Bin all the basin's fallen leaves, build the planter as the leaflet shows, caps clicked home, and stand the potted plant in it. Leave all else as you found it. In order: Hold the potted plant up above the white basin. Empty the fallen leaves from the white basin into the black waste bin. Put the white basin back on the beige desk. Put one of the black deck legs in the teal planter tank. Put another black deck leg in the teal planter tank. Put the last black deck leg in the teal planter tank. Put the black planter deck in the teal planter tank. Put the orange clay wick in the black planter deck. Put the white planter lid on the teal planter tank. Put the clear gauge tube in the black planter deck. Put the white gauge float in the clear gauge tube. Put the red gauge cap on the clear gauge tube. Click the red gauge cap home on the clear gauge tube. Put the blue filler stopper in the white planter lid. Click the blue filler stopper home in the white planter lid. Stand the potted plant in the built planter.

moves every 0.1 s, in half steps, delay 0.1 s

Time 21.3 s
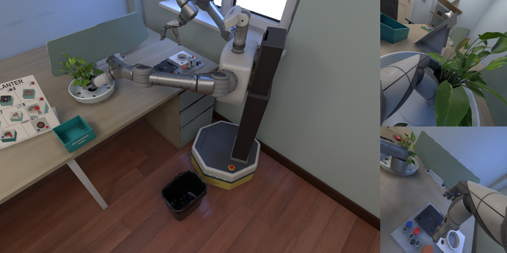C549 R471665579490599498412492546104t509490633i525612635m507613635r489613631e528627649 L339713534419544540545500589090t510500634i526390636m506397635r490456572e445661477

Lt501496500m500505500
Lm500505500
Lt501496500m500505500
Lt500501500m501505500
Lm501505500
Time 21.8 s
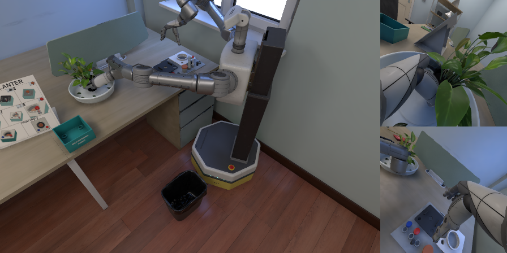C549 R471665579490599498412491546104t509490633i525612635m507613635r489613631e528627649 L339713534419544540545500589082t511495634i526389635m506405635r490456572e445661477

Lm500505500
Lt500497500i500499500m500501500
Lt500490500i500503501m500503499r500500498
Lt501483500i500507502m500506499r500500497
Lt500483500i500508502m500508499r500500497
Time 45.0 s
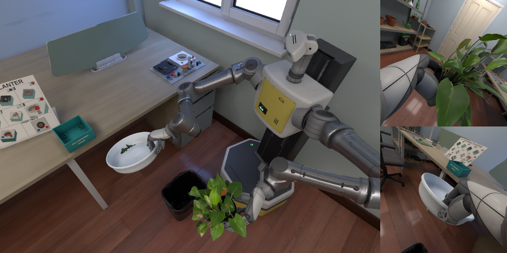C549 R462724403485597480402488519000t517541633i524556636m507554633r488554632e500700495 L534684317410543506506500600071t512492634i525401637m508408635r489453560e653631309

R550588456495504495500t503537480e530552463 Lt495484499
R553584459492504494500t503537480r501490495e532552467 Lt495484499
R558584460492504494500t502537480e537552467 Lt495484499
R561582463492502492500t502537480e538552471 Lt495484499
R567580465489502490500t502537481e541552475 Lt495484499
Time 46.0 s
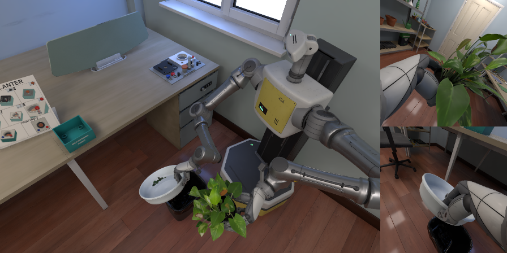C549 R496767382500593464404510526000t517541633i524556636m507554633r489553631e520728482 L534684317410543506506500600071t512492634i525401637m508408635r489453560e653631309

R602542502478502481500t502537481e550556524 Lt495484499
R603536508478504481500t502536481i494473485e553554529 Lt495484499
R606536509478504481500t502536481e556552533 Lt495484499m499513498
R602534510480502480500t502536481e556548533 Lt495484499
R591530509481502482500t502537481e554542531 Lt495484499
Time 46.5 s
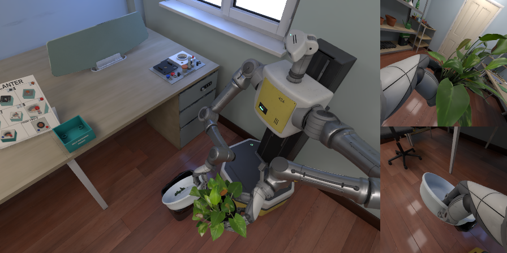C549 R524778382515583447408532525000t517541633i525556636m507554633r489553631e534743489 L534684317410543506506500600071t512492634i525401637m507408635r489453560e653631309

R572524508484502486500t502537481e544532526 Lt495484499
R549516506489500490500t502536481 Lt495484499
R528506505494500493500t502536481 Lt495484499
Rt502536481 Lt494484499
R502498501t501536481 Lt494484498
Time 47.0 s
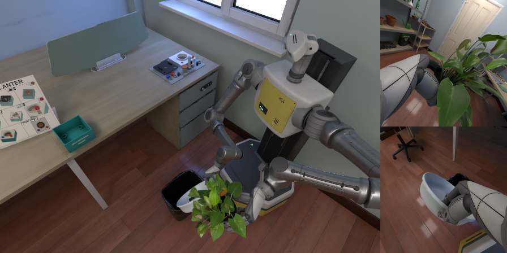C549 R539783383523575438413544522000t517541633i525556636m507554633r489553631e544750495 L534684317410543506506500600071t512491634i525401637m507408635r489453560e653631309

Rt501536481 Lt494484498
Rt501536481 Lt494484498
Rt501536481 Lt494484498m500514497
Rt501536481 Lt494484499
R497498505t501536481 Lt494484499
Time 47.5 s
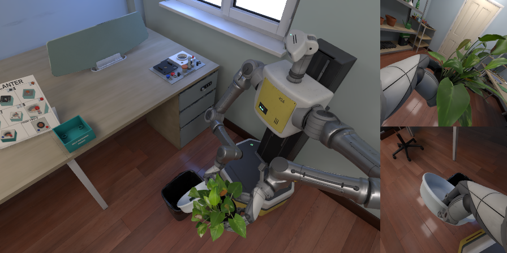C549 R538783383523575438413544522000t517541633i525556636m507554633r489553631e544750495 L534684317410543506506500600071t512491634i525401637m507408635r489453560e653631309

Rt501536481 Lt494483499
Rt501536481 Lt494483499m501513498
Rt501536481 Lt494484498
Rt501536481 Lt494484498
Rt501536481 Lt494484498
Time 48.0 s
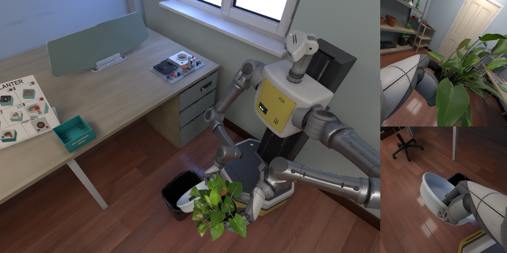C549 R538783383523575438413544522000t517541633i525556636m507554633r489553631e544750495 L534684317410543506506500600071t512491634i525401637m508408635r489453560e653631309

R494494508495500497500t501536481 Lt494484499
R486492518490498494500t501536481 Lt494484499
R477488529484496488500t501536481 Lt494484499
R469484537479496483500t501536481 Lt494484499
R462480543476496480500t501536481e482488579 Lt494484499
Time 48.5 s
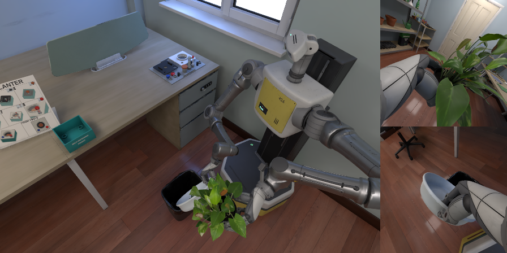C549 R535781387529568433416552516000t517541633i525556636m507554633r489553631e543750502 L534684317410543506506500600071t512492634i525401637m508408635r489453560e653631309

R459480548473496476500t501536481 Lt494484499
R457482549473494476500t501536482r500492496 Lt494484499
R455484549471494477500t501536482 Lt494484499
R455488549471496477500t501536482 Lt494484499
R456494551471496477500t501536482 Lt494484499
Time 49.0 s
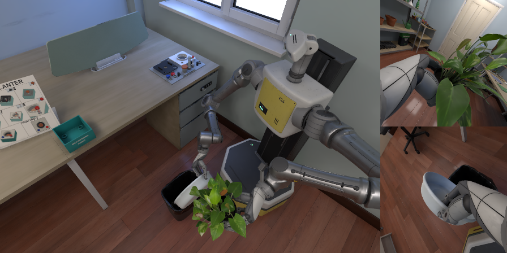C549 R524776398544542421429570498000t517541633i525556636m507554633r488553631e540746523 L534684317410543506506500600071t512492634i525401637m508408635r489453560e653631309

R456498551471496477500t501536481e473458569 Lt494484498
R454502552471496477500t501536481e465450563 Lt494484498
R454508554473494476500t501536481e460444552 Lt494484498m499513498
R452512554473494476500t500536481e459442540 Lt494484499
R450514555473496476500t500537481e478466525 Lt494484499
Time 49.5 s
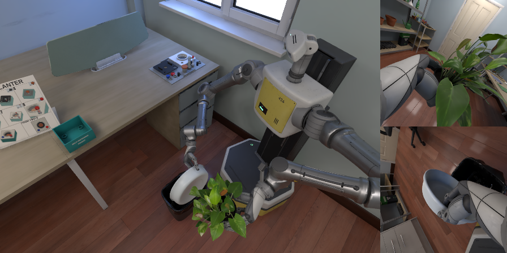C549 R513776411554510416447581476000t517541633i525556636m507553633r488552630e533736541 L534684317410543506506500600071t512491634i525401637m508408635r489453560e653631309

R450518555473498478500t500537481e506502509 Lt494484499
R456518553472496479500t500537481 Lt494484499
R458518551471496477500t500537481m499495497r501494497 Lt494484499
R456518551469496475500t500537481 Lt494484499
R458518551469494477500t500537481 Lt494484499
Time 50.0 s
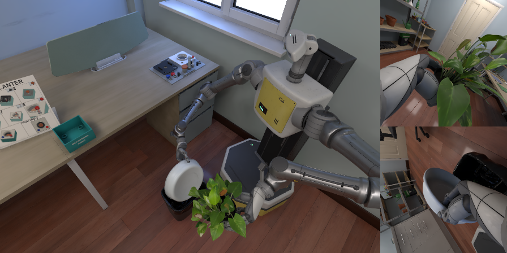C549 R500780425554478419465582454000t517541633i525556636m507553633r489552630e535736542 L534684317410543506506500600071t512491634i525401637m507408635r489453560e653631309

R462516545472496481500t500537481 Lt494484499
R467514540477496483500t500537481r500495497 Lt494484498
R479510528482496488500t500537481 Lt494484498
R488504516489498490500t500537481 Lt494484498
R496500507495500495500t500537481 Lt494484498m500514497
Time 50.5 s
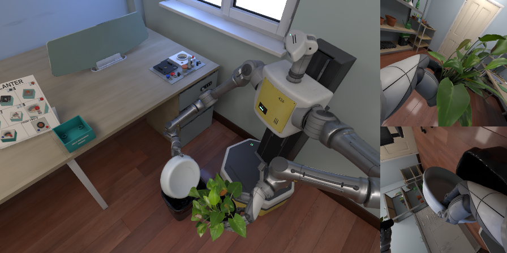C549 R491783436552454428479575437000t517541633i525555636m507553633r489552630e536742530 L534684317410543506506500600071t512491634i525401637m507408635r489453560e653631309

Rt500537481 Lt494484498
Rt500537481m499495498r500495498 Lt494484499
Rt500537481 Lt494484499m500513498
Rt500537481 Lt494484499
R501498502498500499500t500537481 Lt494484499
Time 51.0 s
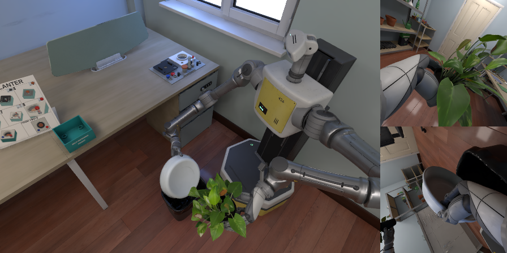C549 R491783436551452428480575436000t517541633i525555636m506553633r489553630e536742529 L534684317410543506506500600071t512492634i525401637m507408635r489453560e653631309

Rt500537481 Lt494484499
Rt500537481 Lt494484499
Rt500537481 Lt494484499
Rt500536481 Lt493484499
Rt500536481i493473484 Lt493484499
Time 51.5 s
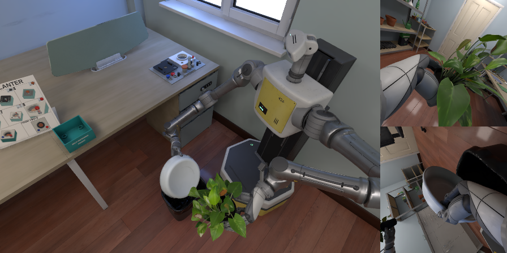C549 R491783436551452428480574436000t517541633i525555636m506553633r489553630e536742528 L534684317410543506506500600071t512492634i525401637m507408635r489453560e653631309

Rt500536481 Lt493484498
Rt500537481 Lt493484498
Rt500537481i493474485 Lt493484498
Rt500537481 Lt493484499
Rt499537481 Lt493484499
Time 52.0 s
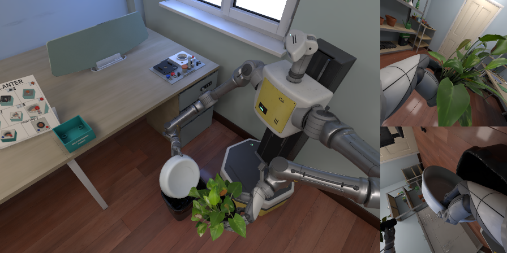C549 R491783436551452428480574436000t517540633i525555635m506553633r490553631e536742528 L534684317410543506506500600071t512491634i525401637m507408635r489453560e653631309

Rt499537481 Lt493484499
Rt499537481 Lt493484499
Rt499537481 Lt493484498
Rt499537481 Lt493484498
Rt499537481 Lt493484498
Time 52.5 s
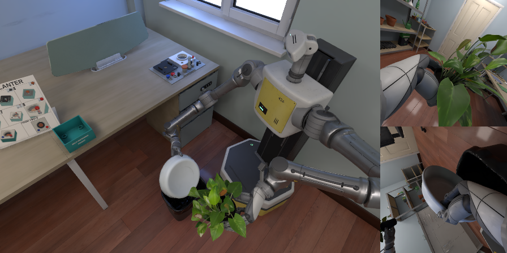C549 R491783436551452428480574436000t517540633i525555635m506553633r490553631e536742528 L534684317410543506506500600071t512491634i525401637m507408635r489453560e653631309

Rt499537481 Lt493484499
Rt499537481 Lt493484498m500514497
Rt499537481 Lt493484499m500514498
Rt499537481 Lt493484499
Rt499537481 Lt493484499
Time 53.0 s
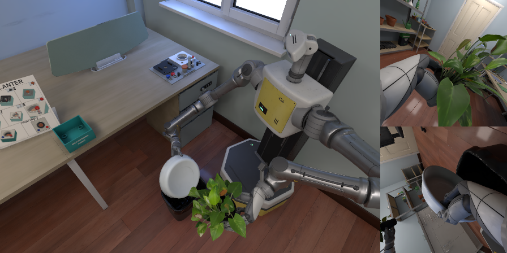C549 R491783436551452428480574436000t517540633i525555635m506553633r490553631e536742528 L534684317410543506506500600071t512492634i525401637m507408635r489453560e653631309

Rt499537481 Lt493484499
Rt499537481 Lt493484498
R505494495501500502500t499537481 Lt493484498
R513490486506500507500t499537481 Lt493484498
R524486475514502513500t499537481r499495498 Lt493484498
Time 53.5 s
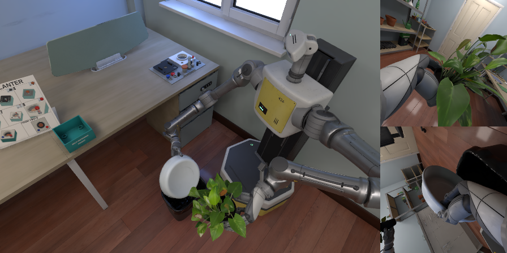C549 R491783435551453428480575437000t517540633i525555635m506553633r490553631e536742529 L534684317410543506506500600071t512491634i525401637m507408635r489453560e653631309

R534482466519502518500t499537481 Lt493484498
R542478456524504520500t499537481 Lt493484498
R549476450529504523500t499537481i493473485e482462550 Lt493484498
R550476447529504525500t499537481r501494497 Lt493484499
R550476447529504525500t499537481 Lt493484499
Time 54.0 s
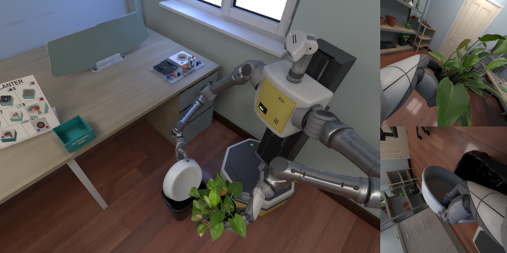C549 R501779424555480419464582455000t517541633i525555635m506553633r488553631e536738541 L534683317410543506506500600071t512491633i525401637m507408635r489453560e653631309

R548476448527504524500t498537481 Lt493484499
R547476452525504522500t498537481i493473484r500495498 Lt493484498
R546478455522504521500t498537481 Lt493484499
R547484452525504522500t498537481e525544469 Lt493484498
R546488448527506524500t498537481e533558452 Lt493484498
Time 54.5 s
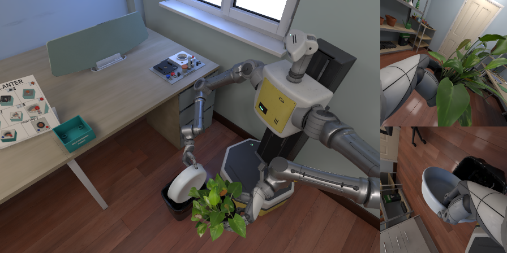C549 R514776411554511417446581476000t517540633i525555635m506553633r489553631e527728543 L534684317410543506506500600071t512491634i525401637m507408635r489453560e653631309

R546492446528508526500t498537481e531558438 Lt493484498
R544496449528506528500t498537481 Lt493484499
R545502451528506528500t498537481 Lt493484499
R545506451529506525500t498537481r500494497 Lt493484499
R547512450529506525500t498537481 Lt493484499
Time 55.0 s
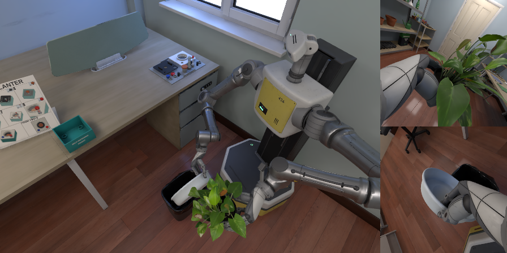C549 R525777398543544422428569499000t517540633i525555635m506553633r489553631e534741527 L534684317410543506506500600071t512491634i525401637m507408635r489453560e653631309

R545516451530506527500t498537481e511522400 Lt493484498
R538516455528506528500t498537481e506512399 Lt493484498
R524510458528504528500t498536481 Lt493484498
R497498464528502528500t497536481 Lt493484498
R465486470528502528500t497536481 Lt493484499
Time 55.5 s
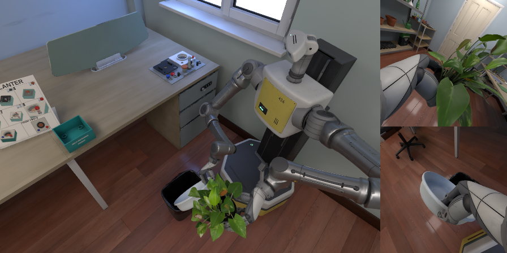C549 R534781386526572435414548518000t517541633i525555635m506553633r488553631e536746503 L534684317410543506506500600071t512491634i525401637m507408635r489453560e653631309

R429474482528500526500t497536481i493472484r501493497e458456435 Lt493484499
R404464490525498524500t497536482e443444451 Lt493484499
R395458493523496523500t497536482e444440459 Lt493484498
R393456495522496521500t497535482e448440462 Lt493484498
R397450501520496522500t497535482e451440470 Lt493484498
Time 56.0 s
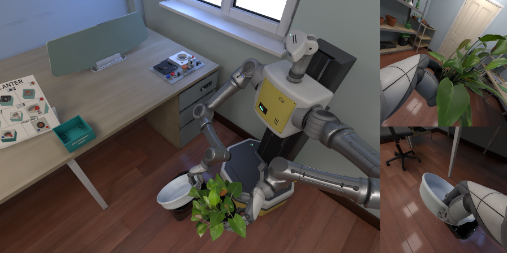C549 R511774382510588454406523525000t517541633i525555636m506554634r489553632e525735487 L534684317410543506506500600071t512491634i525401637m507408635r489453560e653631309

R401444508518496522500t497535482e444430478 Lt493484499
R407436516518498520500t497535482r500492496e445428488 Lt493484499
R413428523515498519500t496535482e453434496 Lt493484499
R420422527515496517500t496535482e460442504 Lt493484498
R426416534512496515500t496535482e460442513 Lt493484498m501514497
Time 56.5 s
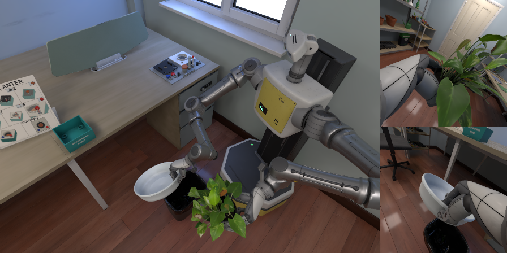C549 R486759386495595470403503525000t517541633i525555636m506554634r488553632e512718483 L534684317410543506506500600071t512491634i525401637m507408635r489453560e653631309

R434414538510496514500t496535482e462442520 Lt493484498
R439410541509496512500t496535482 Lt493484499
R443408544509496510500t496536482 Lt493484499
R451416542506496509500t496536482r501491496 Lt493484499
R472448526503498505500t496536482 Lt493484499m499513498
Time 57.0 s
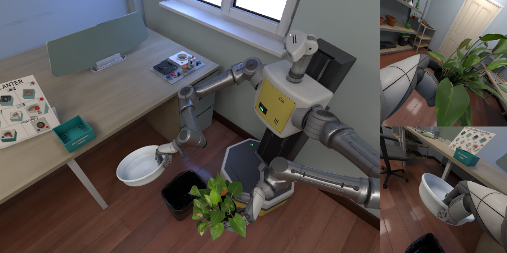C549 R468737396487597478403492521000t517541633i525555636m506554634r488553632e502703490 L534684317410543506506500600071t512492634i525401637m508408635r489453560e653631309

R490480511t496535482 Lt493484499
Rt496535482 Lt493484499
Rt496536482 Lt493484499
R503498503t496536482 Lt493484498
R495484512501500504500t496536482e495486503 Lt493484498
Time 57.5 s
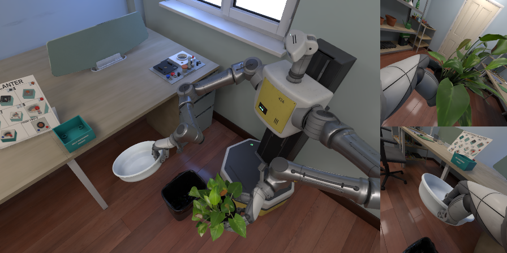C549 R466733398486597479403490520000t517541633i525555635m506554634r489553632e500700492 L534684317410543506506500600071t512492634i525401637m508408635r489453560e653631309

R477448529503498505500t496536482e485464521 Lt493484498
R462416543503496505500t496536482e480450532 Lt493484499
R456404553503496505500t496536482r500490495e480446541 Lt493484499
R457402557504496507500t496535482e482444542 Lt493484499
R458406559504498507500t497536482e485442543 Lt493484498
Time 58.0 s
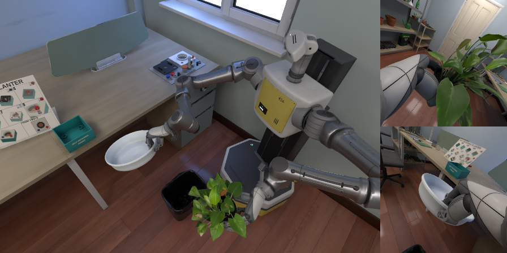C549 R458716407483597481402487517000t517541633i525555635m506554634r488553632e497691499 L534684317410543506506500600071t512492634i525401637m508408635r489453560e653631309

R456408561504498507500t497536482 Lt493484498
R455414564505496505500t497536482r502489494 Lt493484498
R452418569506496507500t496536482 Lt493484499
R447424574504498507500t496536482r501490495 Lt493484499
R446430578505498509500t496536482r500491495e503458559 Lt493484499
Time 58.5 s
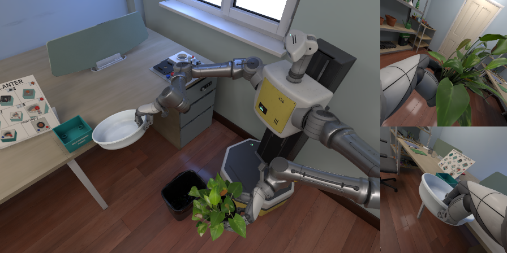C549 R445694424479597485403481514000t517541633i525555636m506554634r490553632e494677512 L534684317410543506506500600071t512492634i525401637m508408635r489453560e653631309

R445440583505498509500t497536482e505458559 Lt493484499
R443448588505498509500t497536482r500490495 Lt493484498
R440458593506498509500t496536482r500491495 Lt493484498
R440470595506498509500t497536482 Lt493484498
R440478595505498511500t497536482r501490495 Lt493484499
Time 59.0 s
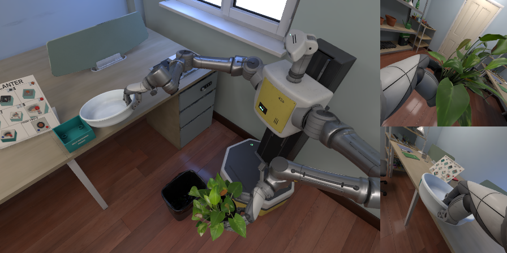C549 R429681446474596489404475511000t517541633i525555636m506554634r488553632e496667528 L534684317410543506506500600071t512491634i525401637m508408635r489453560e653631309

R438488595505500511500t497536482e522490558 Lt493484499
R438498595505500511500t497536482r500490495 Lt494484499
R438506595505500511500t497536482 Lt494484498
R441516596505500511500t497536482 Lt494484498
R443520596506500509500t497536482 Lt494484498
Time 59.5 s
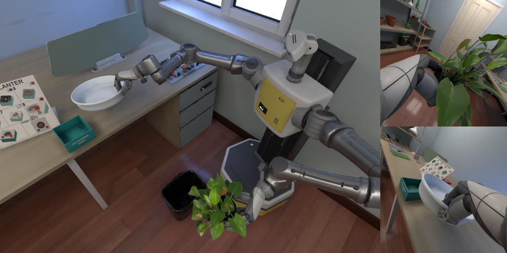C549 R412680471467594493406468508000t517541633i525555635m506554634r488553632e502665543 L534684317410543506506500600071t512491634i525401637m508408635r489453560e653631309

R442524594506500509500t497536482r501489494 Lt494484499
R442528592505500511500t497536482e514506529 Lt494484499
R444530592505500511500t497536482e515512525 Lt494484499
R444528594505500511500t497536482e509514518 Lt494484499
R444530594505500511500t497536482 Lt494484499
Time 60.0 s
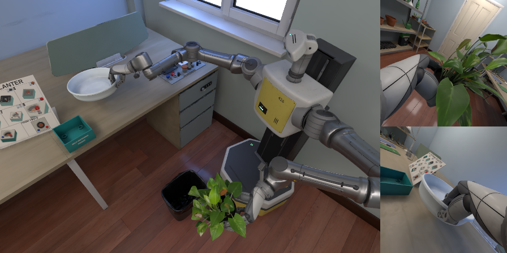C549 R396688496461592497408461506000t517541633i525555635m506554634r488553632e506667553 L534683317410543506506500600071t512492634i525401637m508408635r489453560e653631309

R444530592505500511500t497536482r501490494 Lt494484499
R443530590505500511500t497536482 Lt494484498
R447534582505502511500t497536482 Lt494484498
R456542568505502509500t496536482r500491495 Lt494484498
R467544548t497536482 Lt494484499m500514497
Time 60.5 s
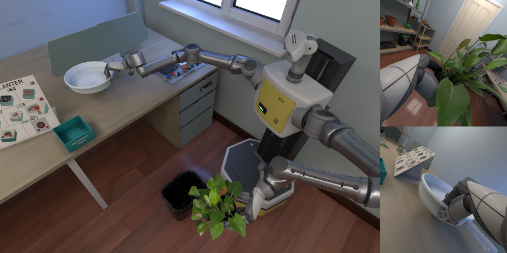C549 R381697519455589501411455504000t517541633i525555635m506554634r490553631e508672554 L534683317410543506506500600071t512491634i525401637m508408635r489453560e653631309

R482538526t497536482 Lt494484499
R494526510501500504500t497536482 Lt494484499
R501510502t497536482 Lt494484499
Rt497536482 Lt494484499
Rt497536482 Lt494484499
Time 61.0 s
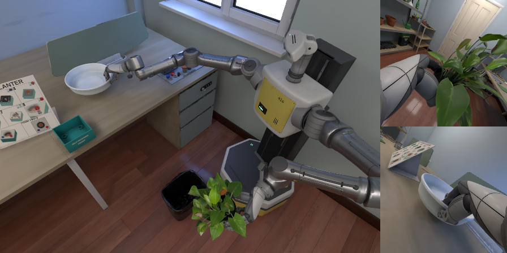C549 R377705525453588502412453504000t517541633i525555635m506554634r489554632e507677552 L534683318410543506506500600071t512492634i525401637m508408635r489453560e653631309

Rt497536482 Lt494484499
Rt497536482 Lt494483499m500513498
Rt497536482 Lt494483499
Rt497536482 Lt494484499
Rt497536482 Lt494484498
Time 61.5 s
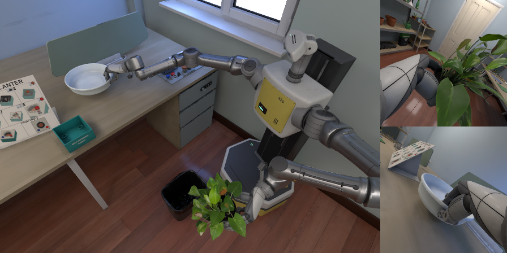C549 R377705525453588502412453504000t517541633i525555635m506554634r489554632e507677552 L534683317410543506506500600071t512491634i525401637m508408635r489453560e653631309

Rt497536482 Lt494484498
Rt497536482 Lt494484498
R503494497t497536482 Lt494484499
R505494497t497536482 Lt494484499
Rt497536482 Lt494484499
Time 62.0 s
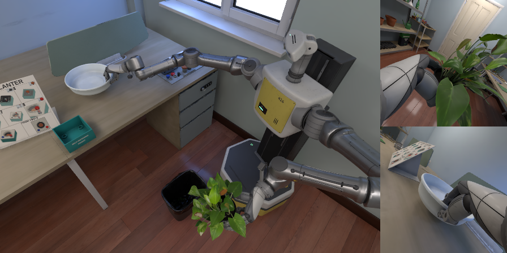C549 R377705524453588502412453504000t517541633i525555635m506554634r489554632e507677552 L534683317410543506506500600071t512492634i525401637m508408635r489453560e653631309

Rt497536482 Lt494484499
Rt497536482 Lt494484498
Rt497536482 Lt494484498
Rt497536482 Lt494484498
Rt497536482 Lt494484499
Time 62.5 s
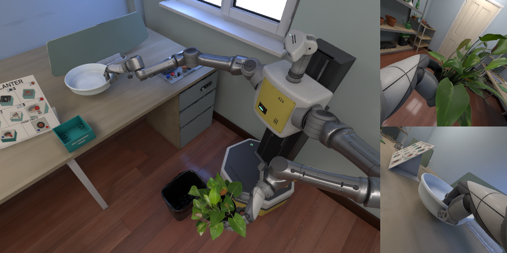C549 R377705524453588502412453504000t517541633i525555635m506554634r489554632e507677552 L534684317410543506506500600071t512491634i525401637m508408635r489453560e653631309

Rt497536482 Lt494484499
Rt497536482 Lt494484499
Rt497536482 Lt494484499
Rt497536482 Lt494484499
Rt497536482m500494496 Lt494484499
